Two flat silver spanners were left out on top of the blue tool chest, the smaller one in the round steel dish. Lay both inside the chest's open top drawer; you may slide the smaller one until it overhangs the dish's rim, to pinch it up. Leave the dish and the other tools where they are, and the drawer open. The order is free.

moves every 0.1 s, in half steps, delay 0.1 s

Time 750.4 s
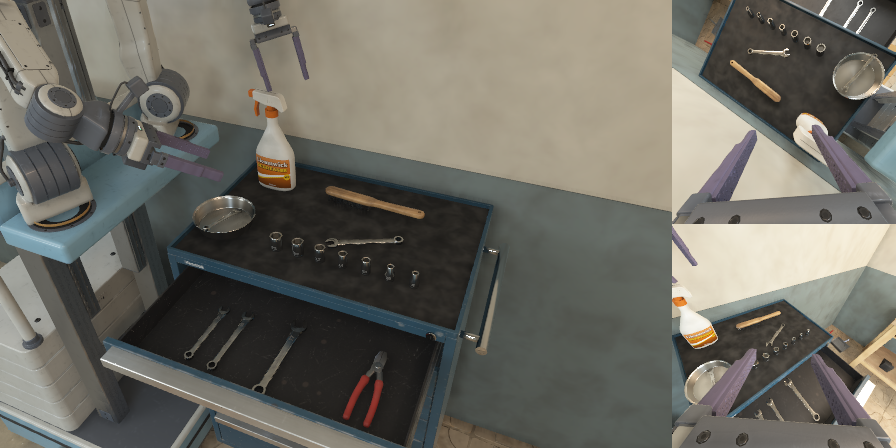C538 R447620442576555534543496410080e353552467 L473624539525596485406521473080e384552545

hold
R499506504500498502500 L505498495498498500500
R500514510499494504500 L511494485494492501500
R500528520496490509500 L522494471486484503500
R500540529495486513495 L532496457480476504495
R500556539493480516500 L543508444474470503500
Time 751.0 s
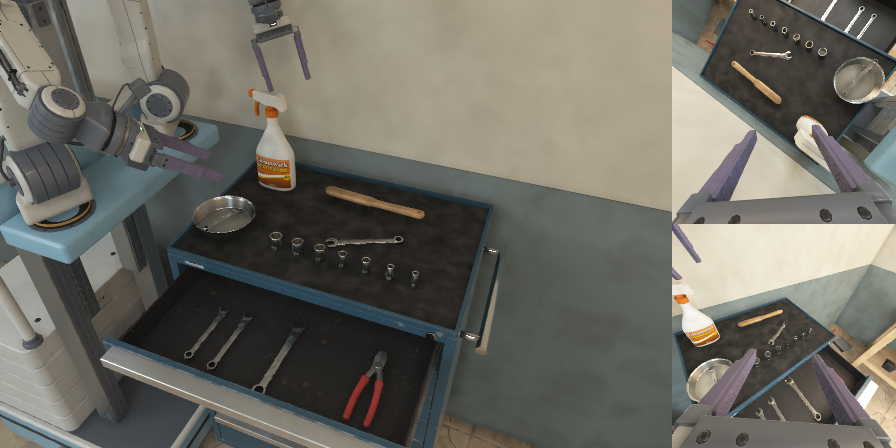C538 R447622443574556536546496411080e354552466 L474623537525595483407520470080e385552545

R498570549492476520491 L554522434472464502486
R496582560490472522500 L561544428469460500500
R494588567488470523491 L564566425471456498491
R491592573488470523500 L563584428471454498500
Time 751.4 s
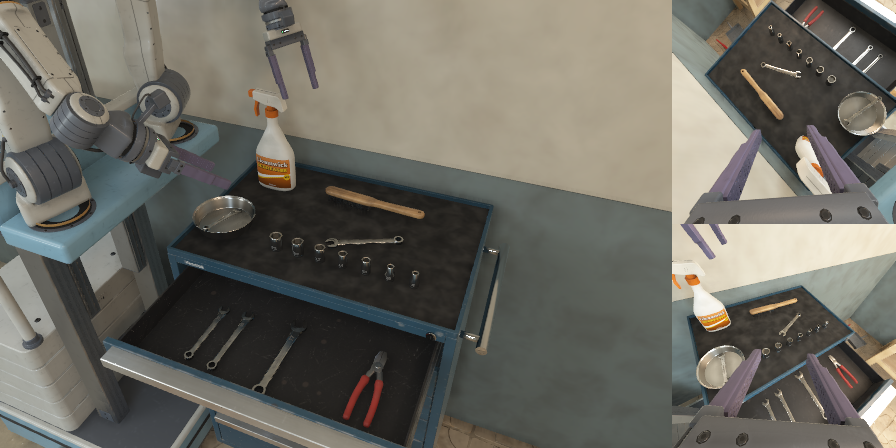C538 R447632450564565541556498417066e358551462 L482626527528593475414512451066e393551545

R489594576488468523491 L563598428474454495491
R486592579488468521500 L563608428476452493500
R484590579486470519492 L564614425478452492492
R482590581487472517500 L563618428482450492500
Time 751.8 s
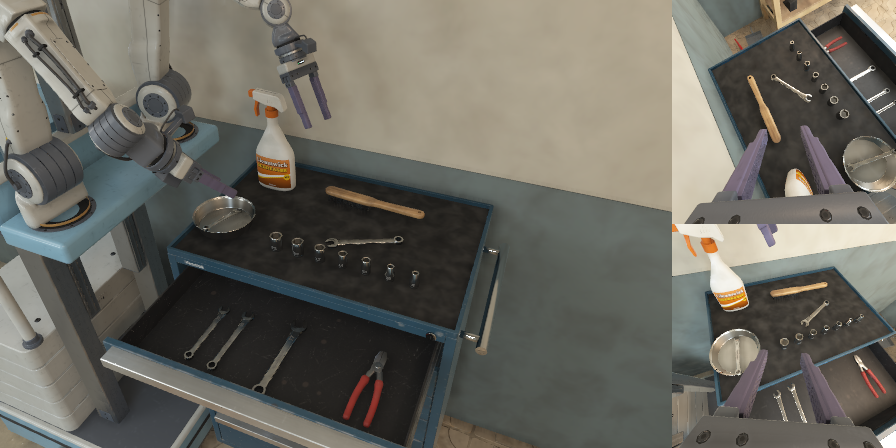C538 R446647462548575546569500428048e365552457 L492640516536588469429505430048e404552544

R478590582487472517500 L563618428486448491500
R476588583490472519500 L561618428490448492500
R474586581490472519500 L561616428492446493500
R473584577489474517500 L559612429497446495500
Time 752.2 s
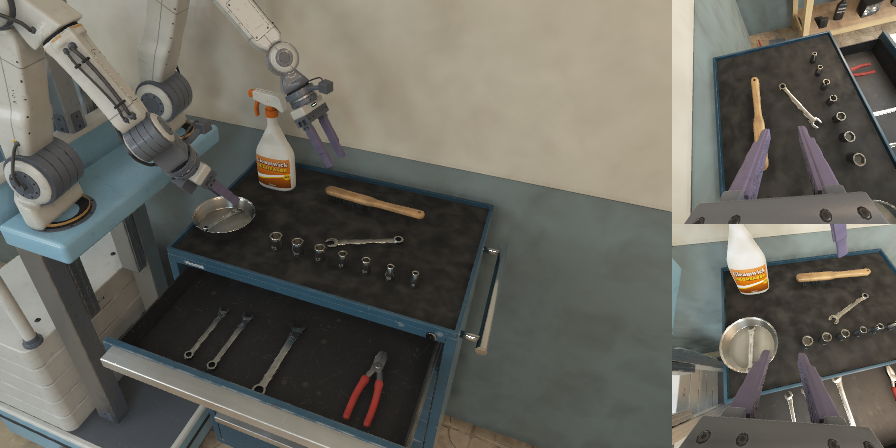C538 R443661475533582547580503439040e376553456 L502659504548584473451500413040e421556537

R470580574491476516497 L558610427499446494497
R469572566493480514497 L553604430501448496497
R471564559494482511500 L548596435502452498500
R474554550494486509500 L541584442502458498500
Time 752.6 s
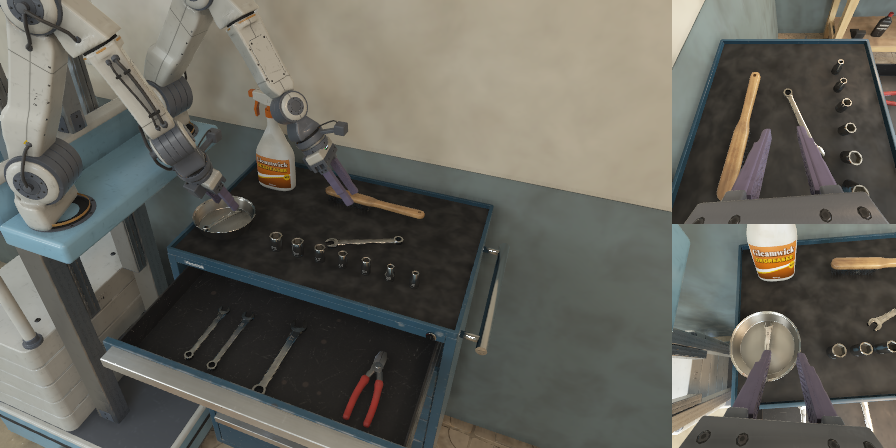C538 R439674487519587546586507450037e388556459 L512677492556582487478499403037e437566522

R478546541496488509500 L534572450502464498500
R482534532497492507500 L527556462500472498500
R487526525499494504500 L521542471500480498500
R489516517498496502500 L512526481500486498500
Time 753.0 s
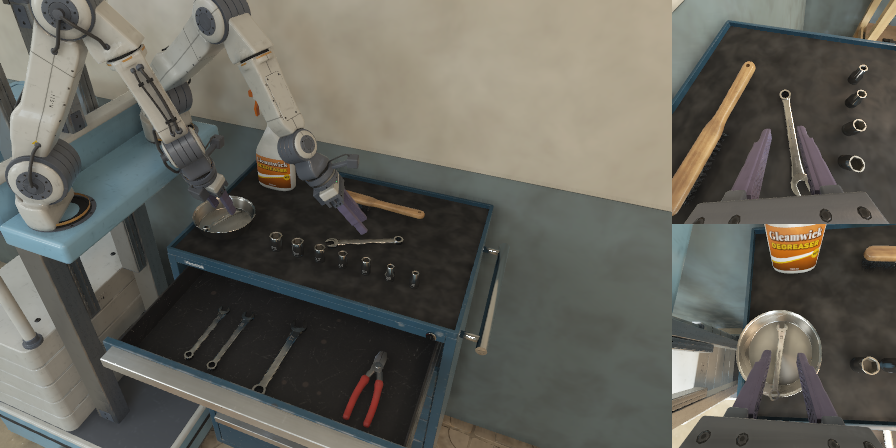C538 R435682494511589544589511456037e396559463 L518689484558581499499500400037e445578510

R494510509
hold
hold
R500500500
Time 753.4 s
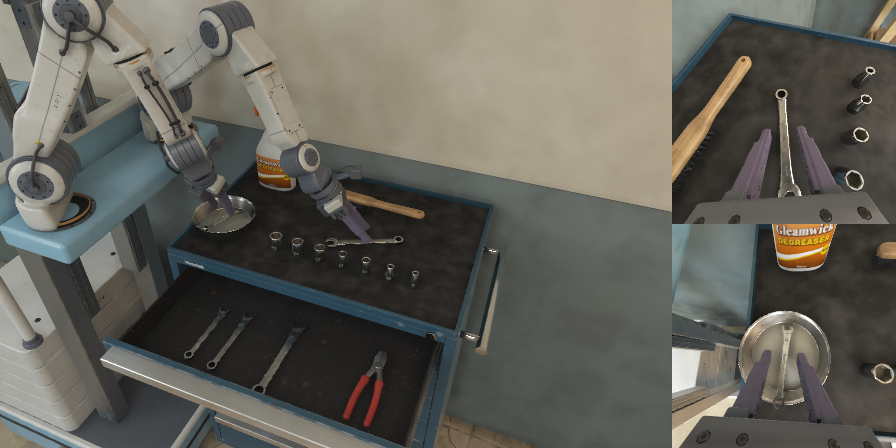C538 R434684496509589544590511458037e398560464 L519692482559581503505500400037e447582507

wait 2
R500504500 L498504500
R498514500500498500500 L496510499
R498524500 L494516499
R498528500 L494520499
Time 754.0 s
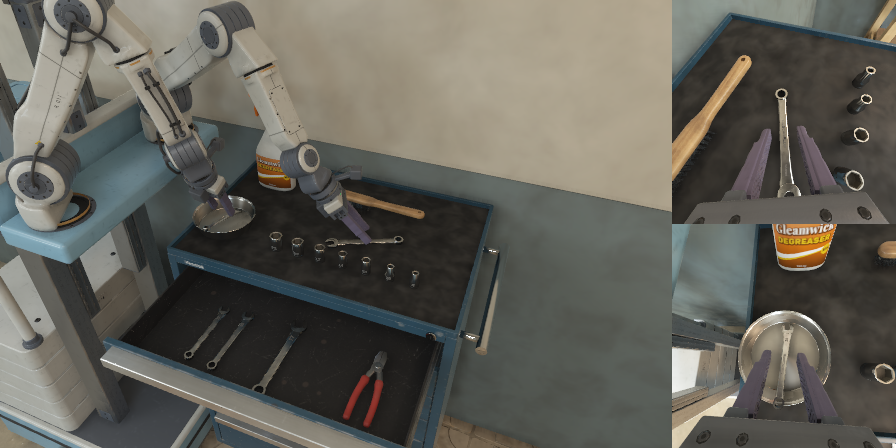C538 R434685496509589544590511458037e398561464 L519693482559581503505500400037e447582506

R500526500 L496518499
R500522500500500500494 L498516500500500500496
R500518500 L500512500
R500514500500500500495 L500510500500500500497
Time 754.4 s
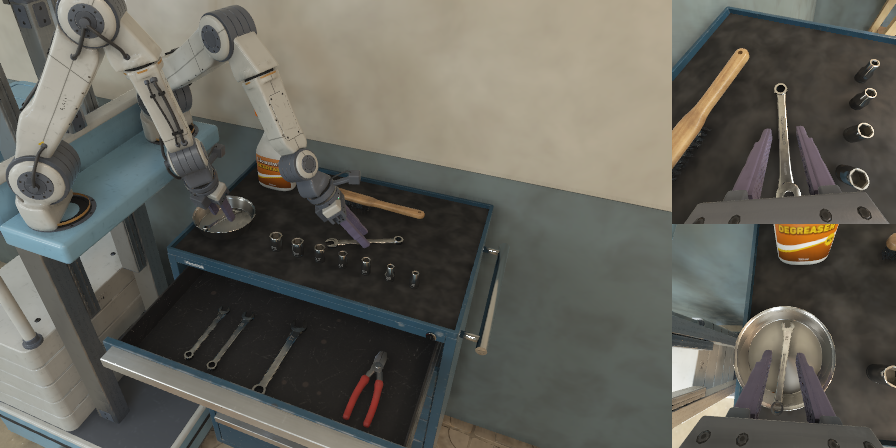C538 R434689496509589544590511459031e403563465 L518696482559581503505500400033e448584505

hold
R500506500 L500506500
R500504500
hold
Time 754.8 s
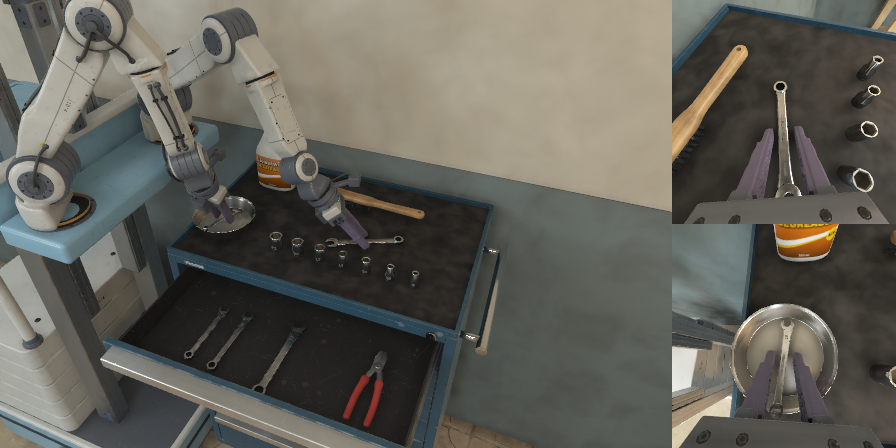C538 R434691496509589544590511459026e405564465 L519697482559581503505500400030e448585505

hold
hold
R500500500500500500474 L500502500500500500470
hold
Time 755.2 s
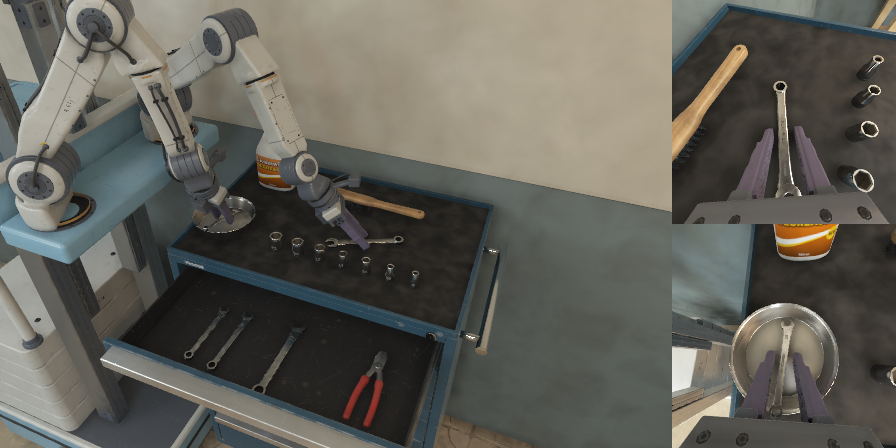C538 R434691496509589544590511459026e405565465 L519697482559581503505500400030e448585505

hold
hold
hold
hold
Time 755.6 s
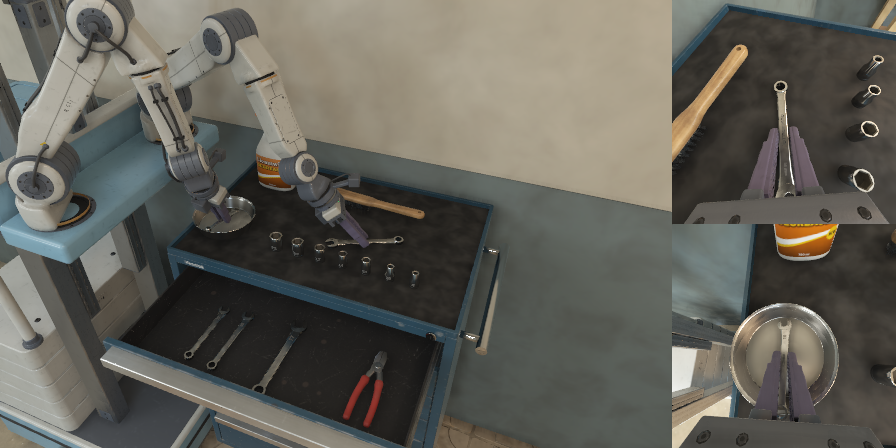C538 R434691496509589544590511459009e405565465 L518697482559581503505500400014e448585505

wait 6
R500498500 L500500500
R500492498 L499492496500504500500
R501484494 L496482493500508498500
R501468487502498498500 L495464485497516496500
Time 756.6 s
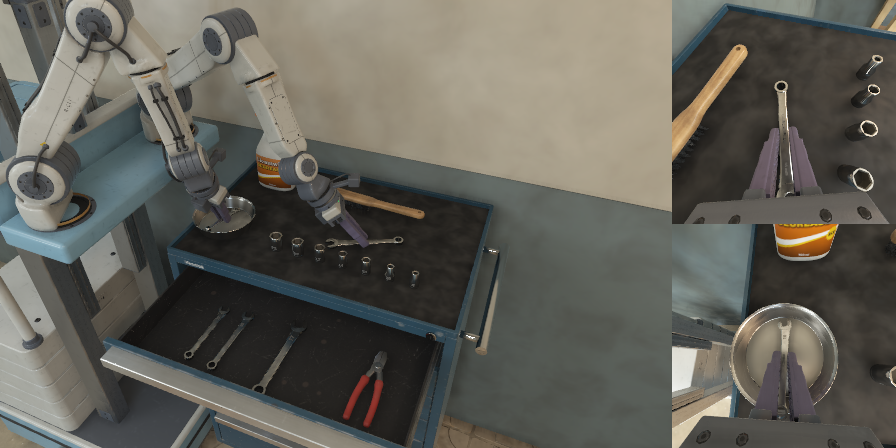C538 R434691496509589544590511459009e405564465 L518697481559581502504500400014e448585505

R502456481 L494450479497520495500
R503450475501496496500 L490446473497522496500
R503450473 L490448473497522496500
R501458473502498498500 L491458475499520496500
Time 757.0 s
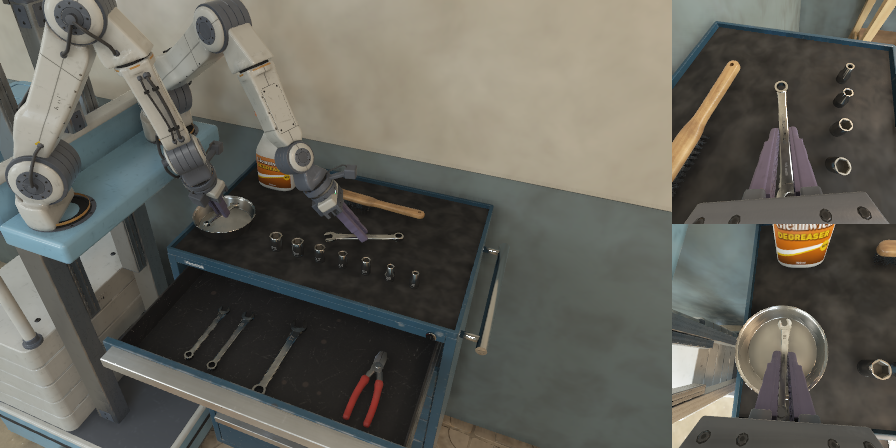C538 R434684493510589545591510460009e399561463 L517690478561579495494499400014e445580507

R499466478502498498500 L492470479499516496500
R499478486 L495482487
hold
L500496498
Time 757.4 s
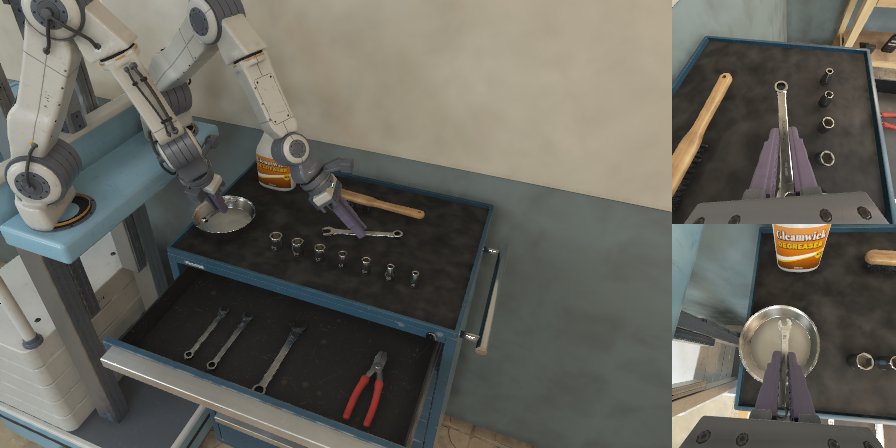C538 R434679490511588546592509461009e393558460 L516685475561578490486498401014e442577509

hold
hold
R500494488504498499500 L496488493500506500500
R498490472506498499500 L492476481500514500500
R497488447509496496500 L481464457500526500500
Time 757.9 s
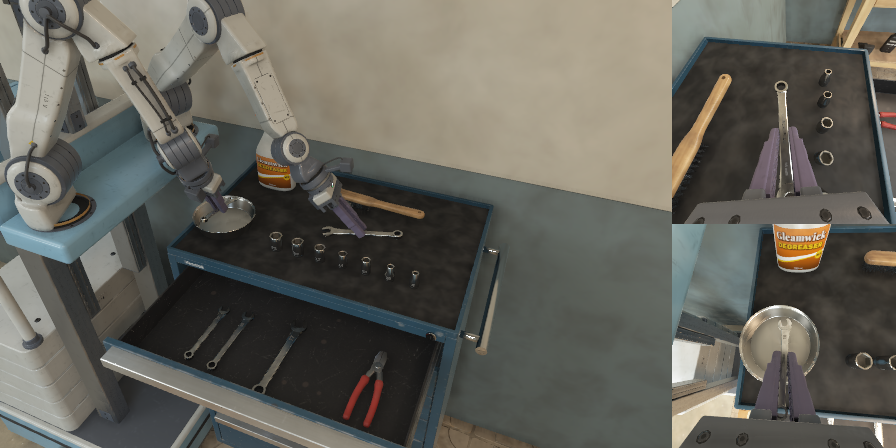C538 R434678490510588546592509461009e393558460 L516685475561578489485498401014e442576509

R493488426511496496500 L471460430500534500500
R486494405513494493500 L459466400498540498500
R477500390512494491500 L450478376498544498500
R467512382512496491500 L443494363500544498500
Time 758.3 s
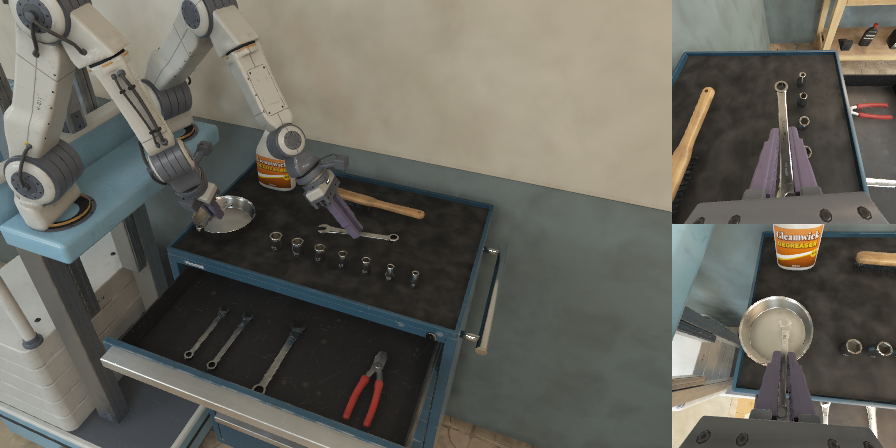C538 R433677479511585551593509464009e392558453 L512679466559578480469498405014e439573509

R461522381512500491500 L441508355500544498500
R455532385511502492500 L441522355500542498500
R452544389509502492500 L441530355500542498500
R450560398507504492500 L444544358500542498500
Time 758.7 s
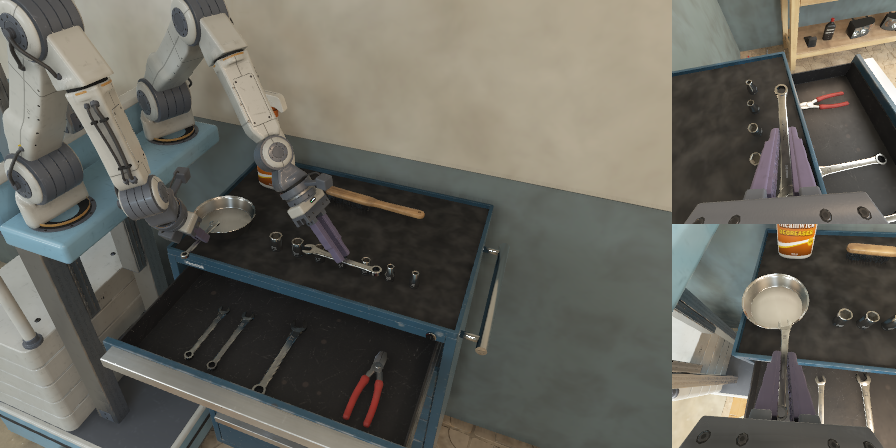C538 R428679461515580557594507465009e393561440 L504679444553577466448499415000e436576502

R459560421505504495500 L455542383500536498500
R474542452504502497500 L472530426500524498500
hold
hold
